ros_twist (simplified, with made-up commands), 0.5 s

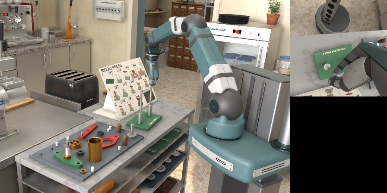R -3 -610 212, -21 -57 -80, 27 75 -60, 3, tips 16 34 124, 16 60 125, 6 44 72. Base. Camera 809 715 670, -48 -82 -33, -87 49 6

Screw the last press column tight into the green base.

twist: {linear: {x: 0.004, y: -0.004, z: 0.000}, angular: {x: 0.00, y: -0.01, z: -1.36}}
gripper: {position: 0.000}
thumb: {thumb_x: 0.001, thumb_y: 0.002, thumb_z: -0.001}
index: {index_x: 0.000, index_y: 0.000, index_z: 0.000}
middle: {middle_x: 0.000, middle_y: 0.000, middle_z: -0.008}
cmd_vel: {linear: {x: 0.000, y: 0.000}, angular: {z: 0.000}}
